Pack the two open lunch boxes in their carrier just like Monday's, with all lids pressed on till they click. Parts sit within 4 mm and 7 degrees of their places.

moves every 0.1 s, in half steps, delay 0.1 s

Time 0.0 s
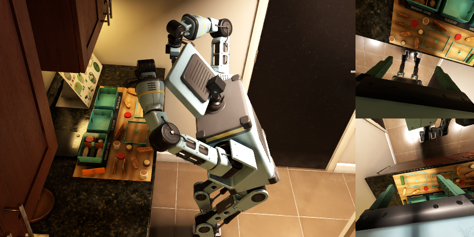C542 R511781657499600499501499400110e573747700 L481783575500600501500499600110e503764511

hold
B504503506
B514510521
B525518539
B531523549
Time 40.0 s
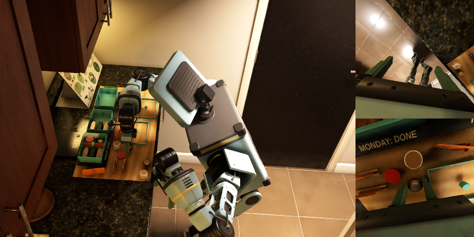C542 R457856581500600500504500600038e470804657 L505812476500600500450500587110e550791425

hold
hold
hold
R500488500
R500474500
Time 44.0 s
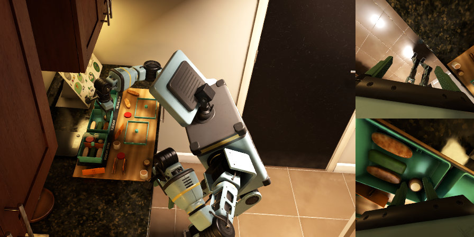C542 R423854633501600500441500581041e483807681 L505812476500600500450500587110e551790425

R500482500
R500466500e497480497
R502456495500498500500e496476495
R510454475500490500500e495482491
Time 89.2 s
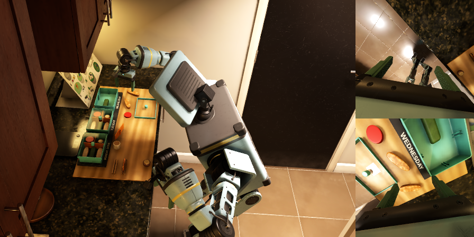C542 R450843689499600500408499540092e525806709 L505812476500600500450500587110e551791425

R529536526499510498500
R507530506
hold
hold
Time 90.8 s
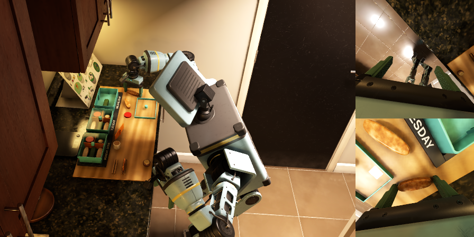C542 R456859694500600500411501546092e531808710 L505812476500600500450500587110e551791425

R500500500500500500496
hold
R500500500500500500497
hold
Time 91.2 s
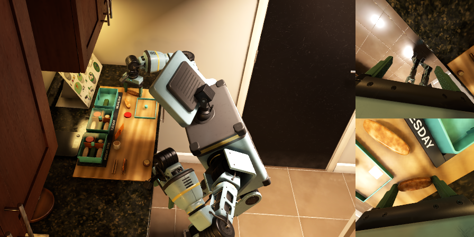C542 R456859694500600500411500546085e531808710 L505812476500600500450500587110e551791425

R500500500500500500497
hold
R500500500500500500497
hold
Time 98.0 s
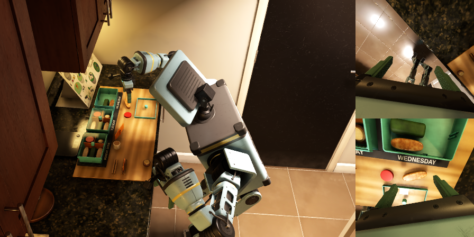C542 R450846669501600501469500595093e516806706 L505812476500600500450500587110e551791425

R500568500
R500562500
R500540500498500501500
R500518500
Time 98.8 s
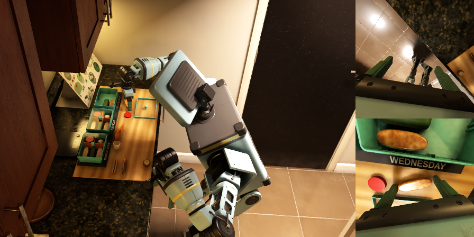C542 R450859669500600500469500595091e517808706 L505812476500600500450500587110e551791425

hold
R500500500500500500497
hold
R500500500500500500497
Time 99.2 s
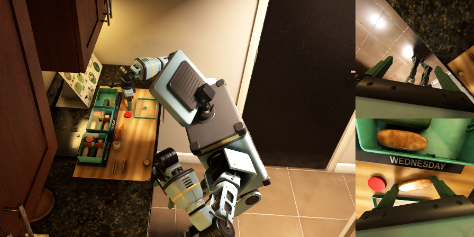C542 R450859669500600500469500595086e517808706 L505812476500600500450500587110e551791425

hold
R500500500500500500497
hold
hold
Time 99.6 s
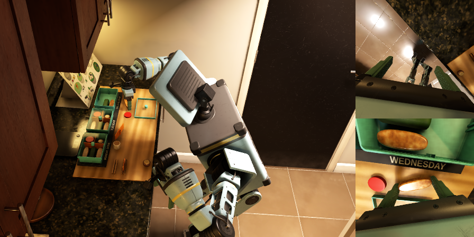C542 R450859669500600500469500595081e517808706 L505812476500600500450500587110e551791425

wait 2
R500482500
R500464500
R500440500
R496426500500502500500
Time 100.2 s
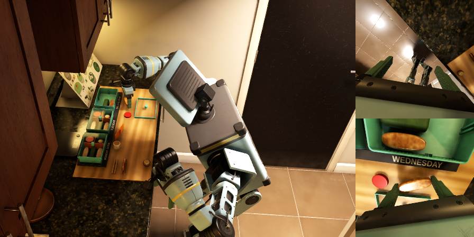C542 R450852669500600500469500595081e517807706 L505812476500600500450500587110e551791425

R467434497500510500500e463484486
R432456495502518499500e438482472
R397478493502526499500e417486454
R378492492500532500500e405488439
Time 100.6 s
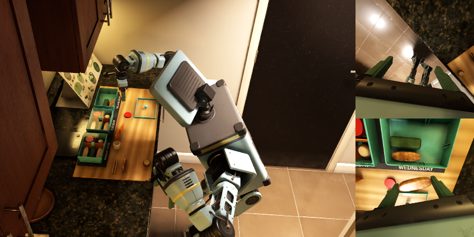C542 R437841668500600500481500598081e505804700 L505812476500600500450500587110e550791425

R375502491500534500500e406484430
R384510492500532500500e415488425
R417516494501522502500
R452520496501512502500
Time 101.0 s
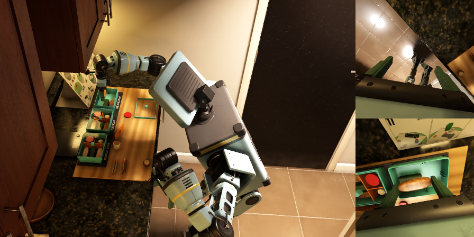C542 R414843666501600500502500600081e487802685 L505812476500600500450500587110e550792425

R479514501
R494506502
R500500500501500502500
hold
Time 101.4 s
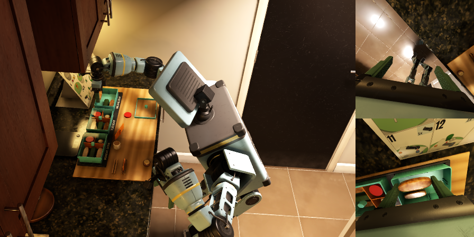C542 R411844667501600500505500600081e485802683 L505812476500600500450500587110e550791425

hold
R500514500
R502528499
R502546499
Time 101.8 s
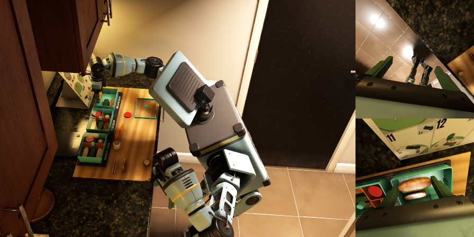C542 R411847666500600500505500600081e486803684 L505812476500600500450500587110e550791425

R500552500
R500544500
R500528500
R500512500
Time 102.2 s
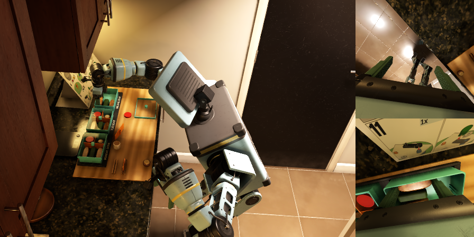C542 R411856666500600500505500600081e486807685 L505812476500600500450500587110e550791425

R500504500
hold
hold
R500500500500500500505
hold
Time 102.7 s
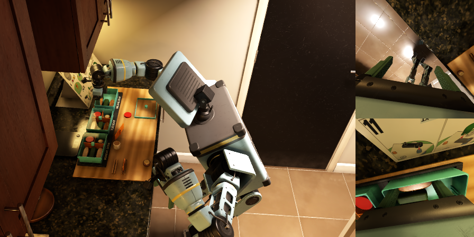C542 R411857666500600500505500600085e486807685 L505812476500600500450500587110e550791425

hold
hold
R500496500496500500500
R500490500487500500500
R500484500479500501500
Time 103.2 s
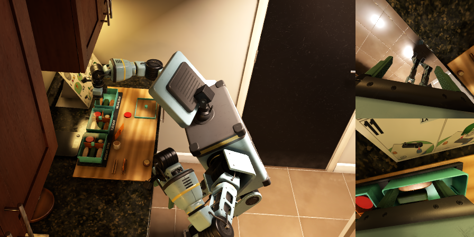C542 R411856666500600496505504600086e486807685 L505812476500600500450500587110e550791425

R500484500477500502500
R500488496483500500495
R501496491
R500500489498500501492
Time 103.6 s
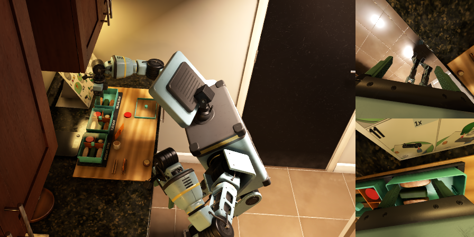C542 R411854666500599484505516599081e487807686 L505812476500600500450500587110e550791425

R499500492
R499500496500500500500
hold
hold
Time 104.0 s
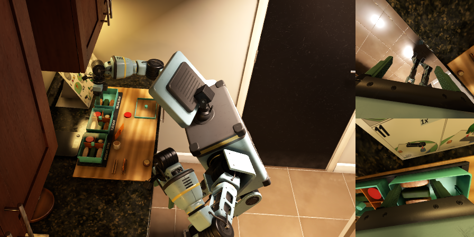C542 R411854664500599484505516599074e487807686 L505812476500600500450500587110e550791425

hold
R501490502
R501478504
R501460502
R503450497
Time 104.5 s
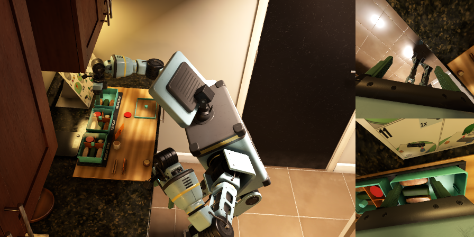C542 R411849665500599484505516599074e487806686 L505812476500600500450500587110e550791425

R516454475502500499500
R533464450502500499496
R551480424504500499500
R565492404504500500496
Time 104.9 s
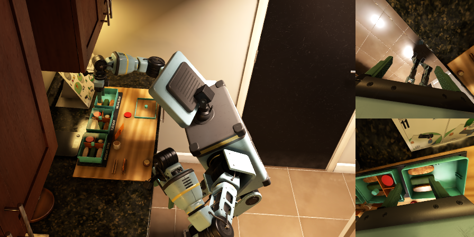C542 R417841655500599486505514599070e489804688 L505812476500600500450500587110e550791425

R570498395504498500500e510496509
R572500395504500499497e503492501
R571502393504500499500
R571504391504500499500
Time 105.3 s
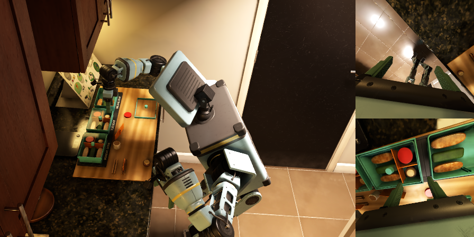C542 R432841632499599489504511599063e489803688 L505812476500600500450500587110e550791425

R569502393504500499500
R569500393504500499495
R569500393504498499500e461488452
R569500393504498499497e458486443
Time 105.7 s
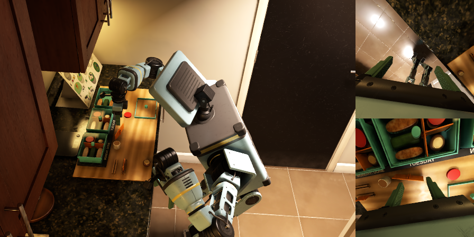C542 R447841609499600493504507600058e483801680 L505812476500600500450500587110e550791425

R570502395504500499500e457482435
R568500396504500499497
R568500396504500499500
R568502396504500499497
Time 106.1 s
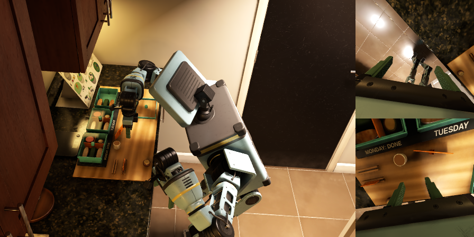C542 R462841586500600496504504600052e473798664 L505812476500600500450500587110e550791425

R568502394504500499500
R568504396504500499500
R563516404
R553528419502500499500e488494409
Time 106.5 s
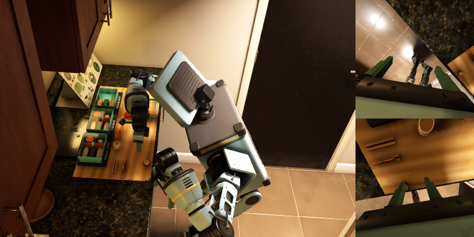C542 R476842564500600499504501600049e466796641 L505812476500600500450500587110e550791425

R534534447e493504441
R516530475500500500497
R504520494
hold
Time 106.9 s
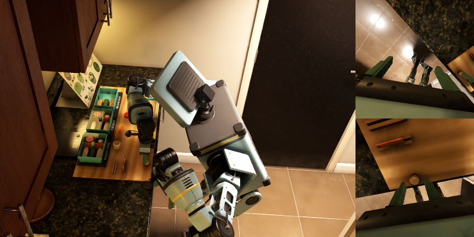C542 R481849557500600500504500600046e465797632 L505812476500600500450500587110e550791425

hold
R500500500
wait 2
R500516500
R499530498
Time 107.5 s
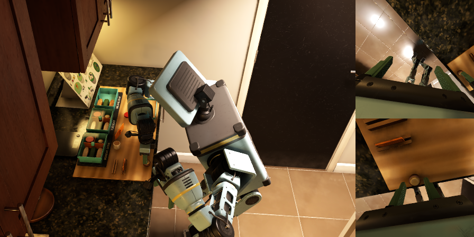C542 R481849557500600500504500600046e465798632 L505812476500600500450500587110e550791425

R499534498
R499528498
R502518499
hold
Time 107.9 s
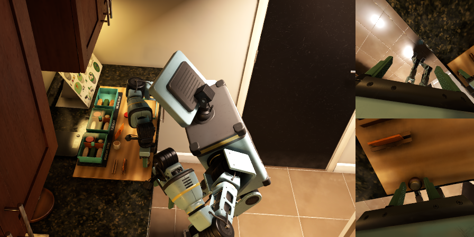C542 R481856556501600500504500600046e465801632 L505812476500600500450500587110e550791425

hold
R500498500500500500497
R500498500500500500496
hold
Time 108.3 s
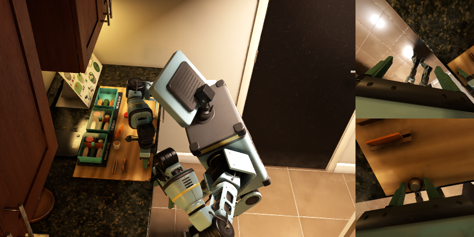C542 R481856556500600500504500600042e465801632 L505812476500600500450500587110e550791425

R500500500500500500497
hold
R498500501500500500497
hold
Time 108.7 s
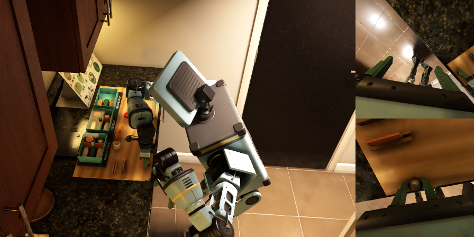C542 R481856556500600500504500600037e465801632 L505812476500600500450500587110e550791425

hold
R500500500500500500497
hold
hold
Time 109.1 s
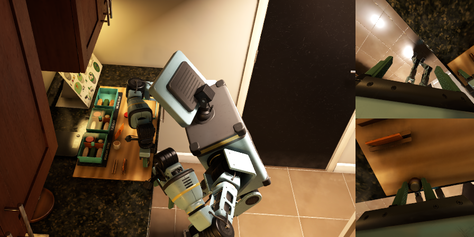C542 R481856556500600500504500600035e465801632 L505812476500600500450500587110e550791425

hold
R500496500
R501486502
R498460507
R493438515500498500500
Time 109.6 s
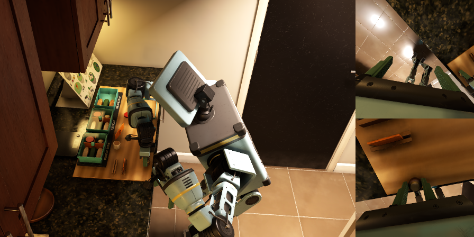C542 R481852557500600500504500600035e465799633 L505812476500600500450500587110e550791425

R480428544500492500500
R466434576500488500500
R456460601500484500500
R450484612502482499500
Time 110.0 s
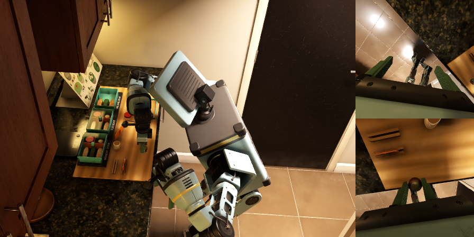C542 R474839571500600499496501600035e468794648 L505812476500600500450500587110e550791425

R449498615502482499500
R449500615500482500500e544514607
R449500615500482500500e551514603
R448500615501482502500e552516590
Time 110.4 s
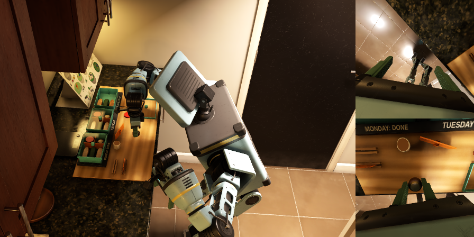C542 R463838597501600499482501598035e477798671 L505812476500600500450500587110e550791425

R448500613503482501500e554514578 Le499496503
R448500613502482499500e553514568
R448496613500482500500e554508561
R449502615500482500500
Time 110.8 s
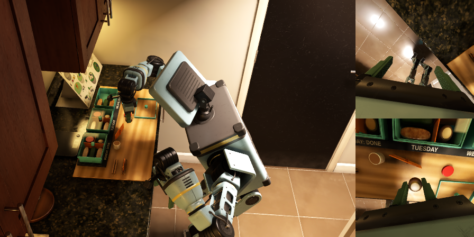C542 R452839621501600500470501595035e489801687 L505812476500600500450500587110e550791425

R448498615501482502500
R449502615503482501500
R448500613500482500500
R446500614500482500500
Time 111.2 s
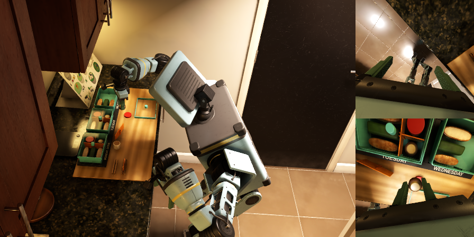C542 R441839646501600500457501590035e498804695 L505812476500600500450500587110e550791425

R446498614501480502500
R448500613501480502500e509498507
R450504608503482501500e503492503
R454508596503486501500
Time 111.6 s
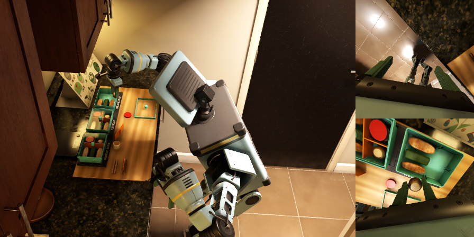C542 R431839671501600500445501584035e500803697 L505812476500600500450500587110e550791425

R467512566501490502500
R479514535501492502500
R490510514
hold
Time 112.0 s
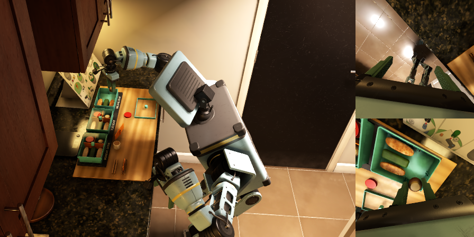C542 R426842681500600500441500580035e500804697 L505812476500600500450500587110e550791425

hold
hold
R497512499
R497528499
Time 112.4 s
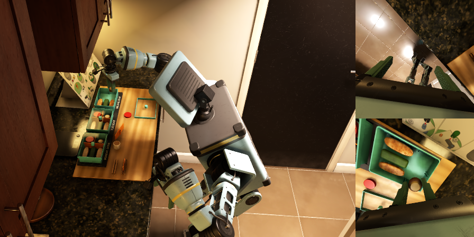C542 R426843681500600500441500581035e500804697 L505812476500600500450500587110e550791425

R500544500
R500552500
R500544500
R500528500
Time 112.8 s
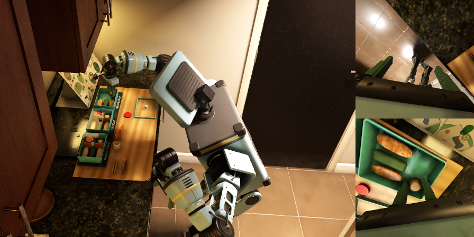C542 R426852681500600501441500581035e500807697 L505812476500600500450500587110e550791425

R500512500
hold
hold
R501500497499500498506
hold
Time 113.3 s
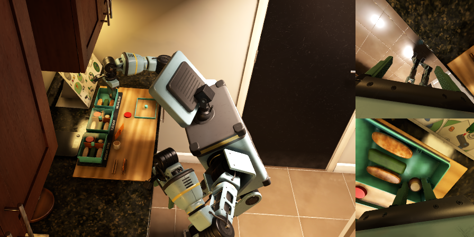C542 R426854681500600500441500581035e501808697 L505812476500600500450500587110e550791425

R500500500
hold
R500498500
R500492500
R500482500
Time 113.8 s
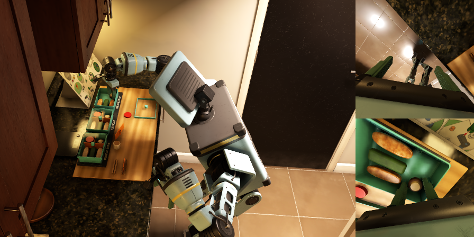C542 R426854681501600500441500581041e500807697 L505812476500600500450500587110e550791425

R498466501
R501454497
R515454477500498500500
R534464453500496500506
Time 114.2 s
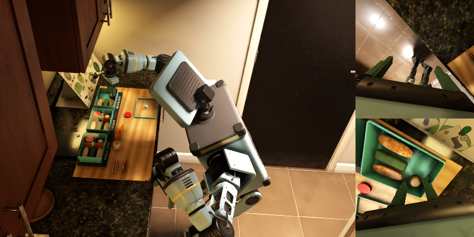C542 R426846680501600500441500580041e500805697 L505812476500600500450500587110e550791425

R553478425500494500500
R567490405500492500506
R575498396500490500500e514496510
R573504397499490498503e508494505
